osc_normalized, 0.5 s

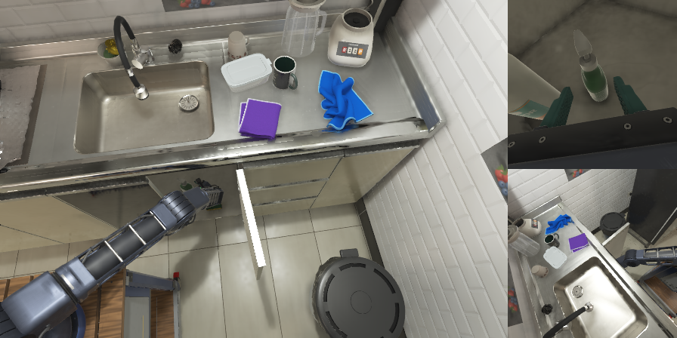R 777 -403 223, 52 62 -59, 77 -64 0, 63. Camera 147 -672 1788, 41 -6 -91, -14 -99 0

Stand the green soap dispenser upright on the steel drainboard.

[0.170, 0.221, -0.060, 0.000, 0.000, 0.000, -0.15]
